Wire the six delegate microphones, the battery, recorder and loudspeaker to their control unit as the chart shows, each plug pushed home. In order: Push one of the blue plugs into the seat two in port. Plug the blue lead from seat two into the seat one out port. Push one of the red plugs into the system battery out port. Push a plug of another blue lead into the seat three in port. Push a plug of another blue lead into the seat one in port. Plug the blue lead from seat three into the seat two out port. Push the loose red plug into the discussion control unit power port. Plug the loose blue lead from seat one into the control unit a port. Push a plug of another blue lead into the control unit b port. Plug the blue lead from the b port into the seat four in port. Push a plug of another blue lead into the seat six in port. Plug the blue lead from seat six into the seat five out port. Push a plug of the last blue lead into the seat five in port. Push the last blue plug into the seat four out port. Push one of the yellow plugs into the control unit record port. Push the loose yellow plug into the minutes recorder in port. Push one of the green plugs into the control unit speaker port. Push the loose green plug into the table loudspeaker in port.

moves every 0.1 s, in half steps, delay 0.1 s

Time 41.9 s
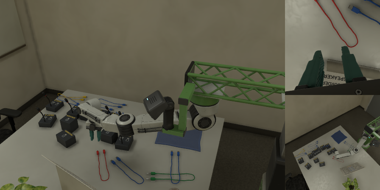C531 R416776583498599489599500483034e471708527

R513552531554482496500
R513550531555482497500
R512550530557482499500
R511552531557482501500e552594453
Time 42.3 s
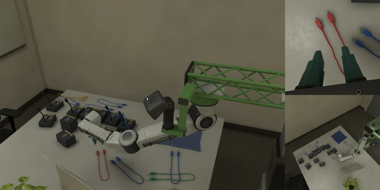C531 R419787590501596528600500496034e476725514

R511554531555482503500e560596465
R509554530555480506500e570602478
R508558528555480506500
R508560526552482508500
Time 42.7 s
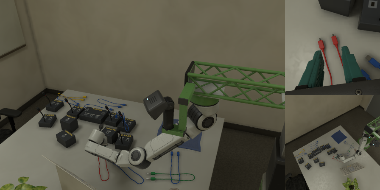C531 R421799596494577563599500510034e488745507

R507560519541486508500
R505552511528490506500
R503530506
R503512503504498502500
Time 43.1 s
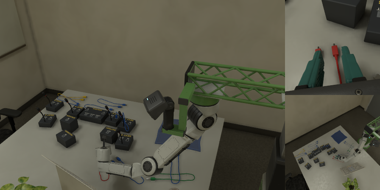C531 R422810600483554582598500520034e502762512

hold
hold
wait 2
R500498500
hold
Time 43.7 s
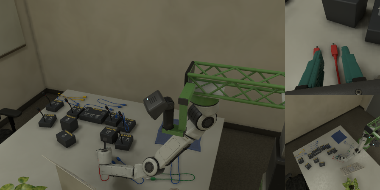C531 R422812600482553583598500521034e504763513

hold
hold
R497512514
R495524530
R495530538499498501500
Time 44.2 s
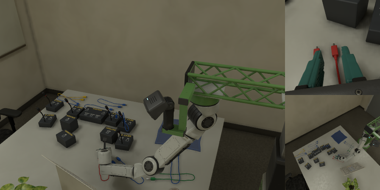C531 R422814602482553583598500521034e503762514

R494528534
R495528527
R497528520
R498522513
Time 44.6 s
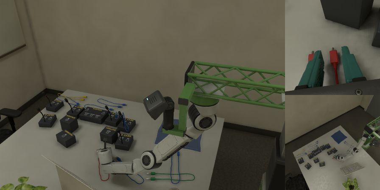C531 R421820609481553583598500522034e501761523

R500514506
R499506501
hold
hold
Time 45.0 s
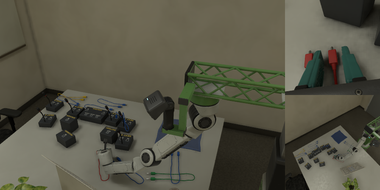C531 R421822610481553583598500522034e500761527

R500502500500500500466
hold
hold
hold
hold
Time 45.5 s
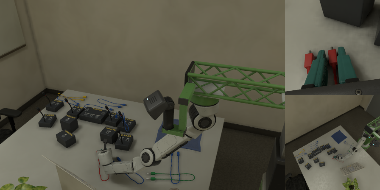C531 R421822610481553583598500522017e500760527

hold
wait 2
R500498500
R499492501
R499482501
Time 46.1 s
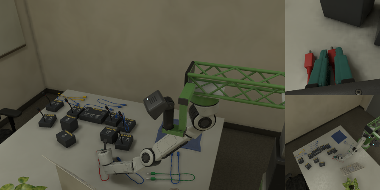C531 R421822610481553583598500522014e500761527

R500472500
R501462499
R500454500503500500500
R501448501e497496467
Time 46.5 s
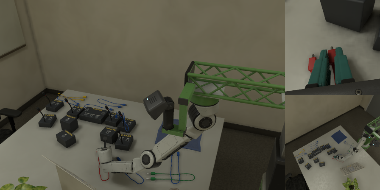C531 R420817610481553583597500522014e500761523

R501442501503500500500
R500434500504500502500
R500428500506500500500
R500420500507498502500
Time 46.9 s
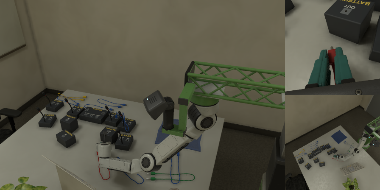C531 R420805610480551584597500523014e500760517

R499414501507498502500
R500410503510498502500e492486472
R499406501511498503500e491486473
R500402500514498503500e491488476
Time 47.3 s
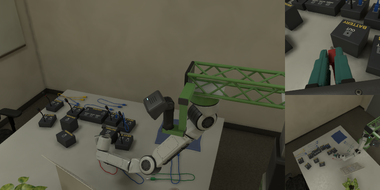C531 R420790610479547585597500524014e499758510

R500398503514498503500
R500392503514498503500
R499390501515498505500
R497388500517496506500
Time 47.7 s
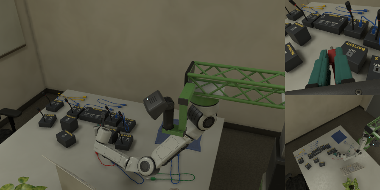C531 R420766611476538590597500526014e497755506

R499388501518496505500e485480487
R497386500518496505500
R494384500517496506500
R492384500517496506500
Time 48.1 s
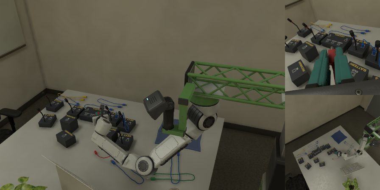C531 R419742611472525593596500529014e494751503

R489384500515496505500
R486386500515496505500e470460498
R484386498515496505500e469456496
R480390497513494505500
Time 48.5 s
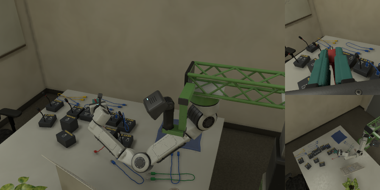C531 R417718611469514594595500532014e489744503

R477394497513494505500
R473398495510494504500
R469402494508494503500
R465408492507496502500e470440506
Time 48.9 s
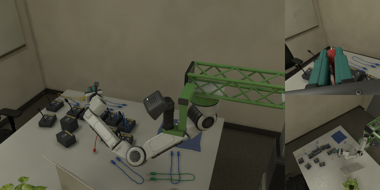C531 R413698610465505594594500535014e482735504

R459414492504496502500
R454424489503494503500
R448436489501492501500
R441456484501492501500
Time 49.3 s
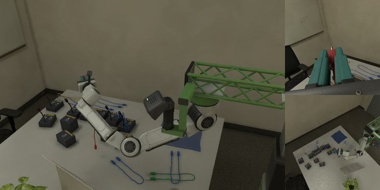C531 R404677608462501592592500538014e476722506

R437474483500492500500
R435490481500492500500
R441496482500494500500
R448500483500494500500
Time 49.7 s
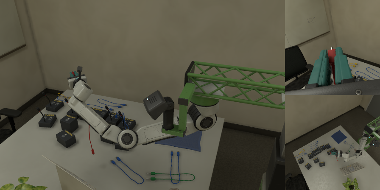C531 R390670605457500590590500543014e473714512

R455500485500494500500
R465498486500494500500
R472498488
R480498491
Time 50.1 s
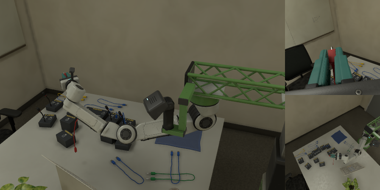C531 R381670602454500589589500546014e472711516

R489500497
R494498497500498500500
R499498499
hold
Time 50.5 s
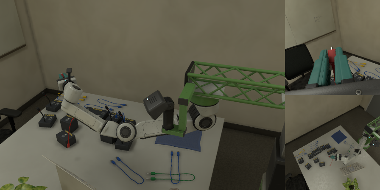C531 R378671601453500588588500547014e471709518

hold
hold
R501530501499500501500
R503564503496500504500e510542496
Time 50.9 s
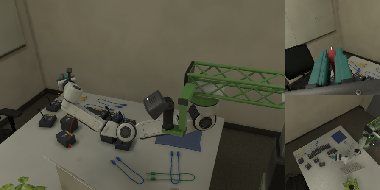C531 R378670601453500588588500547014e471709517

R507598507490500510500e517560489
R515614513480500516500e520564489
R524622519470500523500e522562485
R529618525462500530500e520550484
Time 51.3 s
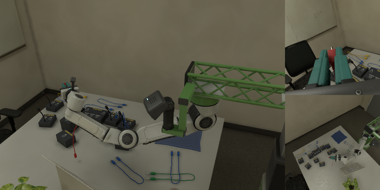C531 R379686602452503588588507547014e474720516

R530606526457502536500e517536483
R533596529454504536500e513524485
R533586529452506534500e507512485
R533578529452508534500e503504486
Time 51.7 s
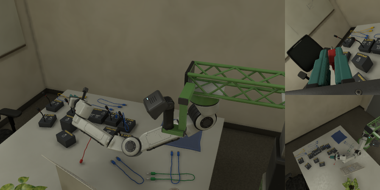C531 R384710607450516585582540540014e478729512

R535570528452510534500e499494487
R535564528451512533500
R535560528453514531500
R533560526453516531500
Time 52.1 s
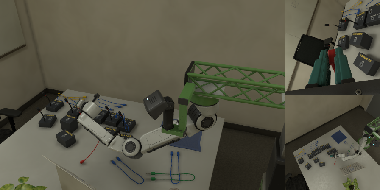C531 R393728614449534579567573512014e478729510

R533558526453516531500
R535554528451518530500e487470507
R535554528451520527500e484466512
R533550526453522526500e484466521
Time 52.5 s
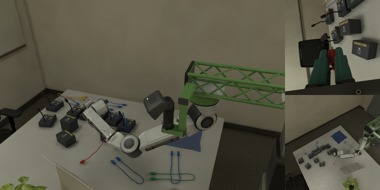C531 R400741620448548571548585477014e477725511

R536552526453524526500e487470524
R535550525453524526500e487468529
R535552525453526523500
R533550526451528521500
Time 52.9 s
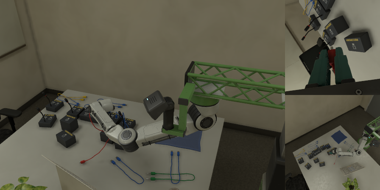C531 R407752625448561560524578442014e474718515

R533552526453530520500
R536554526453530520500
R535556525453530517500e496474556
R535558525453532514500e498476562
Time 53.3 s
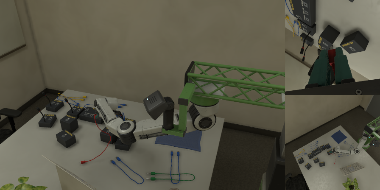C531 R414763631449572548498554416014e472714525

R535562525453534514500e504488565
R536572524454534513500e508498572
R533586523456534512500
R529596522460532508500
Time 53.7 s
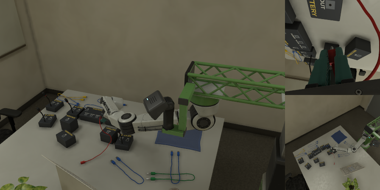C531 R421777636451581534471522407014e473711539

R522588515472522505500
R513568507486510502500
R504536502
hold
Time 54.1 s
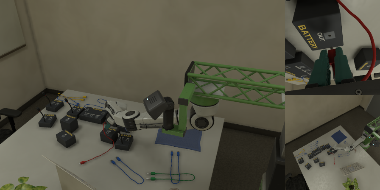C531 R426795639453585524456500410014e477717551

R500498500500500500500
hold
R500500500
R501508499500498503500
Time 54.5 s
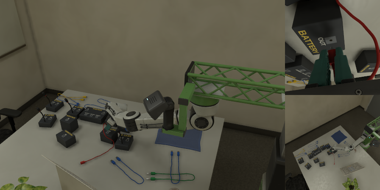C531 R426797639453585524455500411014e478718552

R501516499501498504500
R501516501
R500512500
R500512500
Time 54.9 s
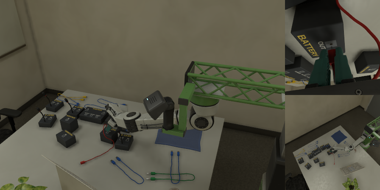C531 R426799639451584524456500410014e479720552

R500514500e503500509
Re501498510
hold
hold
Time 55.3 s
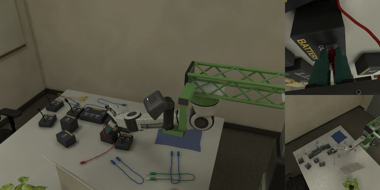C531 R426801639451584524456500410014e479720553

R500510500
R500514500
R499518501
R497520500
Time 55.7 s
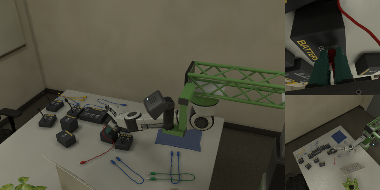C531 R426802639450583524456500410014e479720553

hold
hold
hold
hold
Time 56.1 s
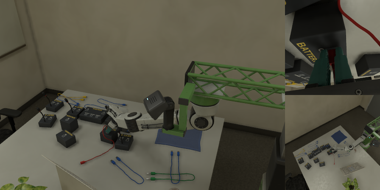C531 R426803639451584524456500410014e480721554

hold
hold
R500506500
R500502500500500500520
R500500500
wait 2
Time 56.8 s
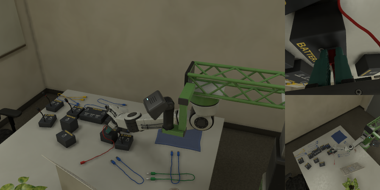C531 R426803639451584524456500410014e479721553

hold
hold
hold
hold
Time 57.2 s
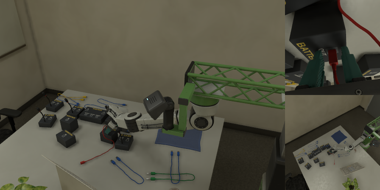C531 R426803640451584524456500410033e480721553

R501496499
R509484495
R516468490
R523450489
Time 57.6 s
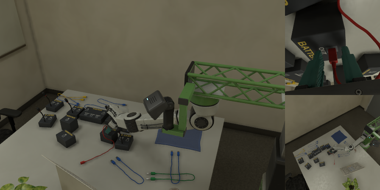C531 R427802639451584524456500410034e479720552

R526438486
R527420488e478450468
R523406489e479442473
R513408493500498500500e485448481
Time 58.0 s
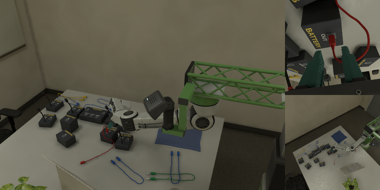C531 R433787636450583524456500410034e475713545

R506416494501496499500e489456483
R503406492509488497500e488452473
R503392483517480495500e487446460
R506396472524470491500
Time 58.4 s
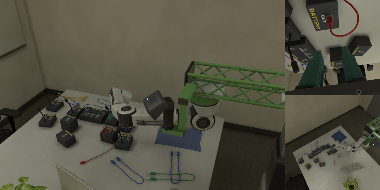C531 R434767634450583525462505408034e472702540

R506408466531462489500
R507432461536460488500
R505448459537458487500e497502436
R507466461537458487500e500508442
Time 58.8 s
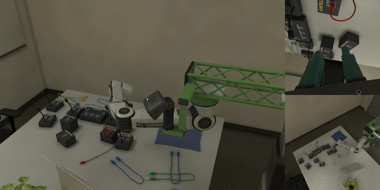C531 R435750628449581530485526405034e470696528

R508476462537460487500
R508488459537460484500
R507492458539460483500
R507498461539460483500
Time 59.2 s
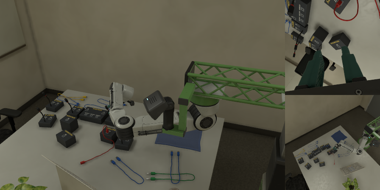C531 R437745619448577536517551415034e470700515

R507504461539460483500e517550448
R509510461537462481500e520550448
R508512459537462481500e525558448
R507518461537464481500e532572453
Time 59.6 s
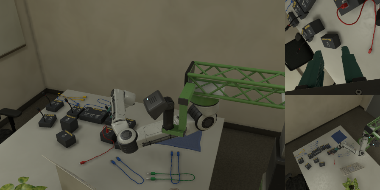C531 R439746610446573543549568446034e474711503

R507522461539464480500e538574453
R508528459540464478500e545578454
R508530459540464478500e553582457
R508536459539466477500e565592463
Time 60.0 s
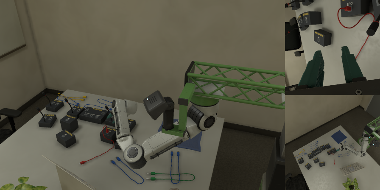C531 R440751601445568548570569483034e482727493

R508540459539466477500e584614478
R508546459539466477500e598618487
R507554461540468476500e601602490
R507562461539468474500e604590490
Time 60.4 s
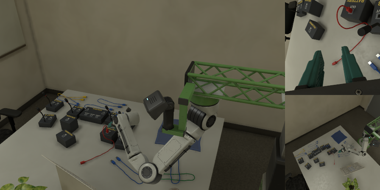C531 R442760592443563553581555520034e499749488

R508570459539468474500e610584497
R508580459539470474500e617578504
R508592459539472474500e631578527
R508600465535474475500e641580564
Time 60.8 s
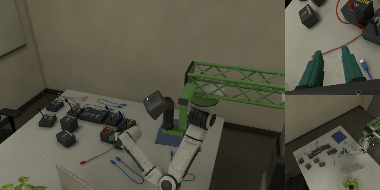C531 R443774584443558557581532548034e522767487

R506602472530478480500e619560567
R503606480523484484500e573528530
R502612482517488486500
R502598487510492490500
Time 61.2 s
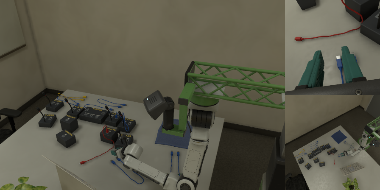C531 R444798578442553561575505566034e546779497

R503576492504496496500
R502542496
R500516497
R500502500
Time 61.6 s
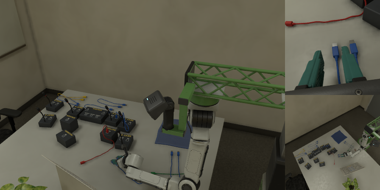C531 R444812577442553562573500568034e548779495

hold
R499500501
R487518518
R474542536501502499500
R476546539
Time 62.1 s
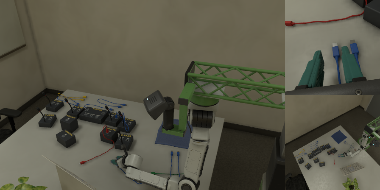C531 R443813578442553562573501568034e547780497

R482536525
R490524510
R496518504
hold
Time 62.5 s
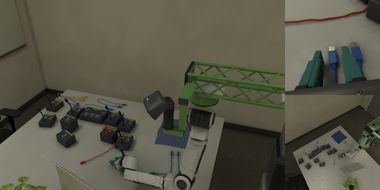C531 R439822584443553563574500567034e543781504

hold
hold
R500500500500500500466
hold
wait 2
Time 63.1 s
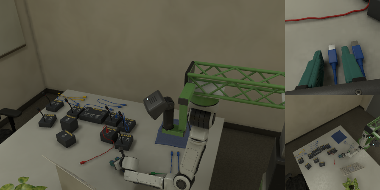C531 R439823584443553562574500568034e543781504

hold
hold
hold
hold
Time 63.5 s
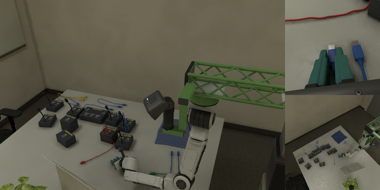C531 R439823583443553562574500568014e543781504

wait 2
R501494501e496498493
R501486501
R500472500500502500500
R499458499501502501500
